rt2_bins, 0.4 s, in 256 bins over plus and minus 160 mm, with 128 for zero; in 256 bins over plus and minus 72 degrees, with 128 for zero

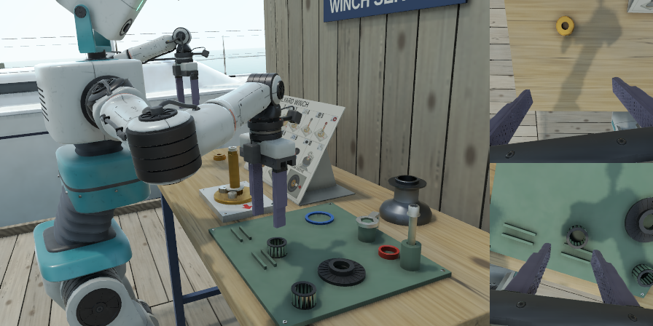R 287 -397 91, 0 1 -100, 4 -100 -1, 65. L 450 379 219, 0 0 -100, 0 -100 0, 128. Base. Camera -129 -1034 429, 48 83 -28, 86 -51 -5

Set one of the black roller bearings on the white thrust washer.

0 137 123 106 128 128 127 126 128 128 128 128 128 128 0 128 128 128
